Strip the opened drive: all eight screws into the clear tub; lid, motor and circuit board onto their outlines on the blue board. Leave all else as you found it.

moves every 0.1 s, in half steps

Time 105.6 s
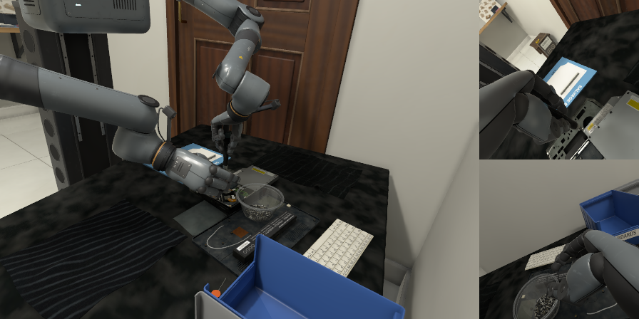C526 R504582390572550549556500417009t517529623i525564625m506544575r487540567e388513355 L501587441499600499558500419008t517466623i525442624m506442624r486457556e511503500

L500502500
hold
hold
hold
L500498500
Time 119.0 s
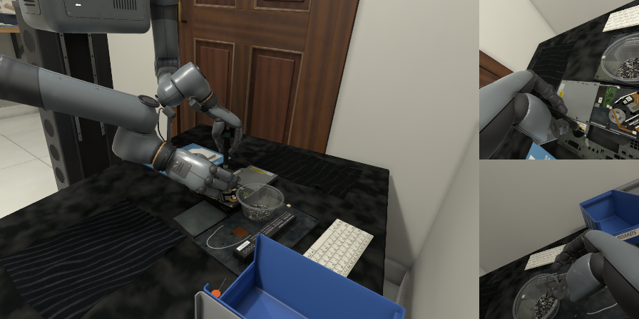C526 R504582390572550549556500417009t517529623i525564625m506544575r487540567e388513355 L501585439500600501403500477008t516466623i525442624m506441624r486457556e444545518

L497482503
L499488504
hold
Lt506464482m500519489
hold
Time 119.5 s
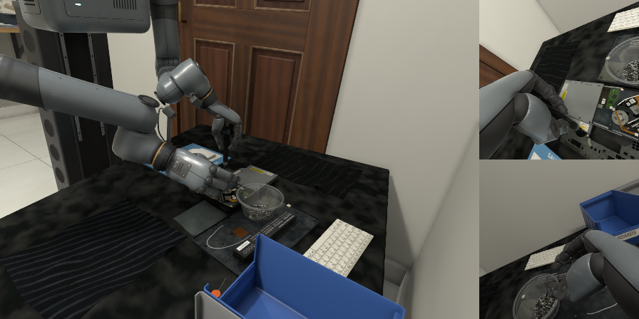C526 R504582390572550549556500417009t517529623i525564625m506544575r487540567e388513355 L501583440500600501404500473008t516466623i525442624m506441624r486457556e444545517

L500498497
L503490491500510500500
L507480484500526500500
L515470470500556500500
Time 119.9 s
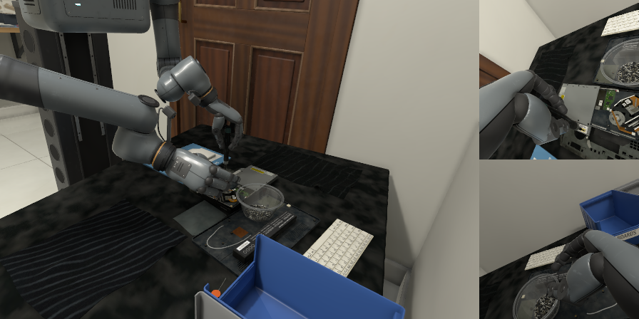C526 R504582390572550549556500417009t517529623i525564625m506544575r487540567e388513355 L501581438500600501402501482008t516466623i525442624m506441624r486457556e446545518

L524462456500584503500e568486539
L531458446500602503500e589476543
R501500501 L533458440499608501500e599466536
R509504506 L535458436499606501500e605458522
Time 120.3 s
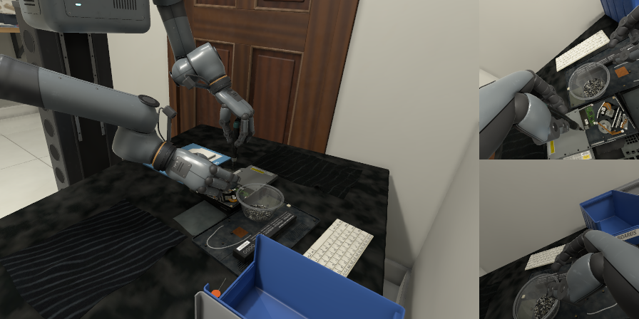C526 R504582390572550549556500417009t517529623i525564625m506544575r487540567e388513355 L507573427501600502414500551008t516466623i525442624m506441624r486457556e464540526

R518510513 L536456435499600501500e610452502
R536516521 L538458430497592503500
R550524529 L542462429497582503500
R555526535500502500500 L542466432497574503500
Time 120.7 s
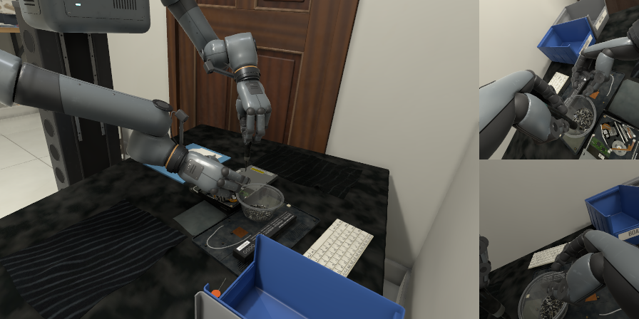C526 R510585393572550549557500418009t517529623i525564625m506544575r487540567e395516360 L514565414502600502460499592008t516466623i525442624m506441624r486457556e487529522

R553524535 L536470437497568503500
R538518527 L525480455496550501500
R524512515 L515490473497528500500
R510504507 L506498489499512501500
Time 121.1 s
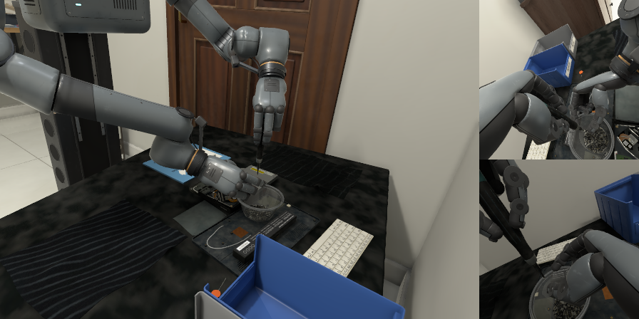C526 R521590400572550548556500417009t517529623i525564625m506544575r487540567e404521366 L521561402502600500503500600008t516466623i525442624m506441624r486457556e498521512

L501498496
hold
hold
hold
L500500500t507464482
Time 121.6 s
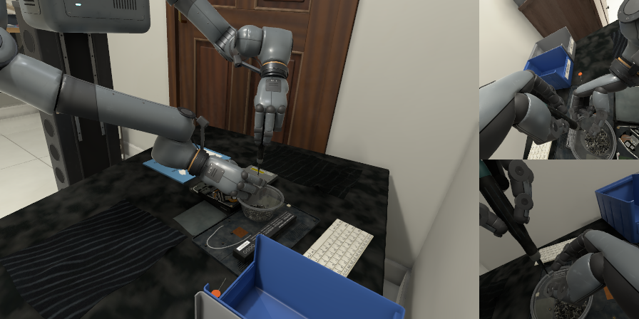C526 R521590400572550548556500417009t517529623i525564625m506544575r487540567e404521367 L521561402501600500505500600008t516466623i525442624m506441624r486457556e499520512

Rt500505500i500495500 L500506497
L501518493
Ri500495500 L501526493
Rt500504500i500495500 L501526496
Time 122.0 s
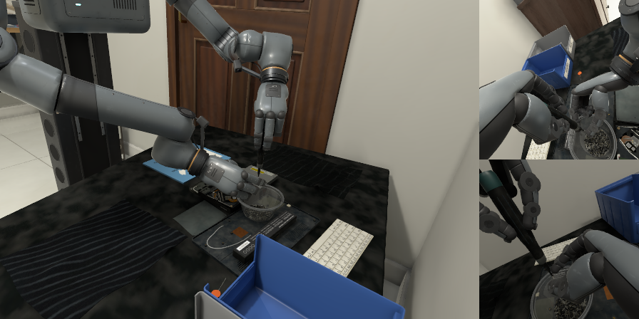C526 R521590400572550548556500417002t517533623i525559625m506544575r487540567e404521367 L521564401501600500505500600008t517466623i525442624m506441624r486457556e498521510

Rt500504500i500495500 L501520501
Rt500504500i500494500
Rt500504500i500494500 L500502500
Rt500501500i500497500
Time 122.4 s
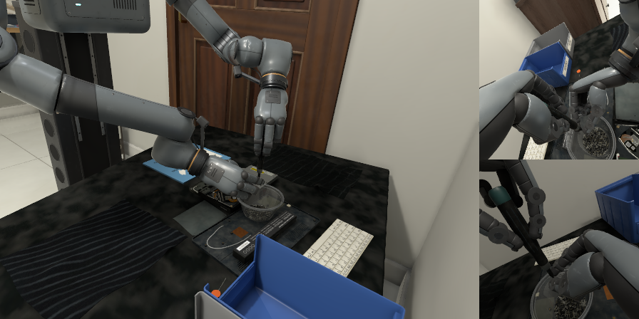C526 R521590400572550548556500417000t517536624i524554626m506544575r487540567e404521367 L521567401501600500505500600008t517466623i525442624m506441624r486457556e498522510

Rt500502499i500497498m500500499r500500499 L500496500
Rm500500498r500500498 L500492500
Rt500503499m500500497r500500497 L500486500
L500480500
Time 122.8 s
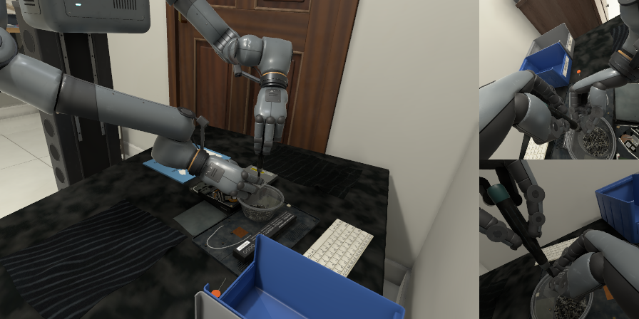C526 R521590400572550548556500417000t517537623i524553625m506544573r487540565e404521367 L521565401501600500505500600008t517466623i525442624m506441624r486457556e498521510

Rm500500498 L500474500
L499466499
L500472500
Ri500499500 L500488500
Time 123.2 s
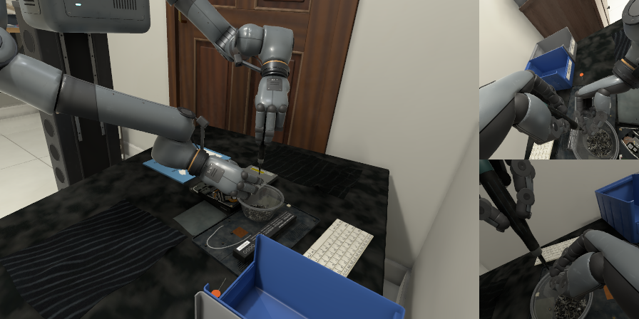C526 R521590400572550548556500417000t517538623i524552624m506544571r487540564e404521367 L521559401501600500505500600008t517466623i525442624m506441624r486457556e499520510

Rt500503501i500498501m500500504r500500503
hold
hold
Rt501504499i500496499m500500499r500500499
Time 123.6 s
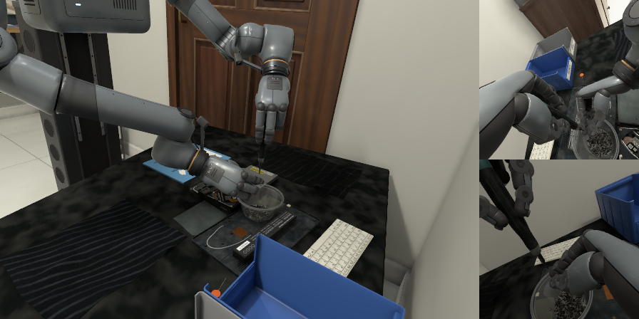C526 R521590400572550548556500417000t517539624i524552625m506544575r487540566e404521367 L521559401501600500505500600008t517466623i525442624m506441624r486457556e499520510

Rt500503499i500498499m500500499r500500499
hold
Rt501504499i500497499
Rt501504499i500496499m500500499
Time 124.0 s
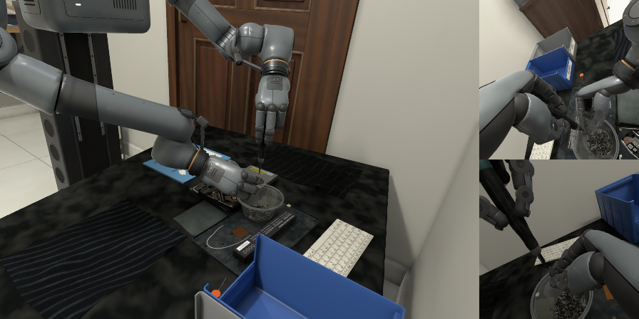C526 R521590400572550548556500417000t516540624i524552625m506544574r487540566e404521367 L521559401501600500505500600008t517466623i525442624m506441624r486457556e499520510

Rr500500499
Ri500497499m500500499
Rt501502499i500498499
Rm500500501r500500501
